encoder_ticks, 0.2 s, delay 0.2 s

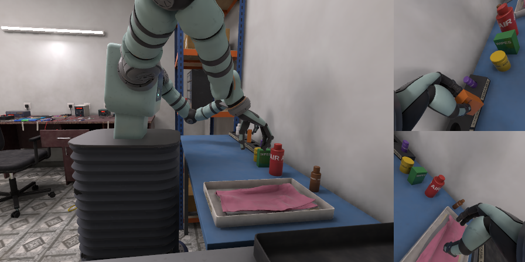R joints 110 95 -126 141 52 -57 107, 402 -289 151, 0 0 -100, 100 1 0, 49, tips 12 9 104, 18 70 105, 4 70 105. L joints 39 28 -20 104 63 -101 45, 543 145 107, 0 0 -100, -91 40 0, 16, tips 13 -24 104, 18 -52 106, 3 -52 106. Torso joints 241. Base. Camera 187 -861 308, 8 98 -19, 100 -8 1
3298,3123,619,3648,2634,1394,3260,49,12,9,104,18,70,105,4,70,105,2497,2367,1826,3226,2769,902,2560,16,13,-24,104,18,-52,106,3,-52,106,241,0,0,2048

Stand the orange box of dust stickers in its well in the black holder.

3298,3124,619,3648,2634,1394,3260,49,12,9,104,18,70,105,4,70,105,2522,2336,1827,3177,2667,873,2699,1,14,-33,102,17,-47,104,4,-49,104,241,0,0,2048
